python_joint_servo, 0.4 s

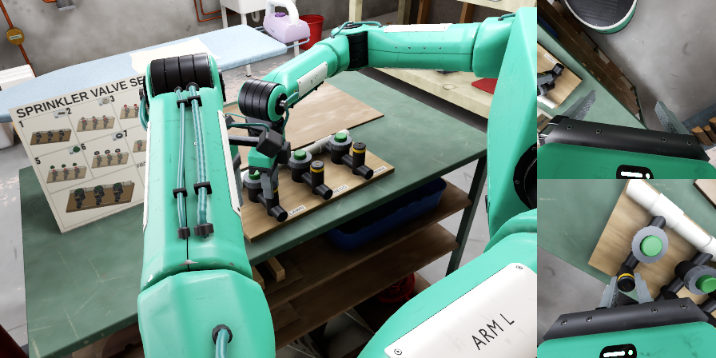R joints 82 17 -85 98 -97 94 75, 541 17 90, 1 0 -100, 10 -99 0, 29. L joints 104 59 -87 115 103 -100 58, 500 287 240, 0 0 -100, 0 100 0, 110. Torso joints 515. Base. Camera 243 625 629, 35 -71 -61, -92 -39 -8
right.servo_j([1.438, 0.289, -1.476, 1.707, -1.700, 1.642, 1.303])
right.gripper.move(0.029)
left.servo_j([1.809, 1.030, -1.513, 2.016, 1.796, -1.751, 1.010])
left.gripper.move(0.110)
torso.move(0.515)
base.move(0.000, 0.000, 0.000)

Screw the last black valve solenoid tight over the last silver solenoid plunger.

right.servo_j([1.415, 0.290, -1.451, 1.710, -1.719, 1.656, 1.874])
right.gripper.move(0.019)
